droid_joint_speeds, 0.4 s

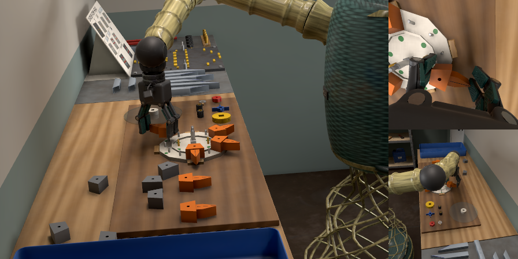R joints 112 23 69 103 -72 -74 12, 694 45 69, -1 0 -100, 88 -47 -1, 80. Torso joints 553. Camera 558 1701 704, 2 -93 -36, -100 0 -6

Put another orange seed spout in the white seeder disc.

[-0.02, -0.01, -0.02, 0.00, -0.02, 0.03, -0.02, 0.37, 0.000]
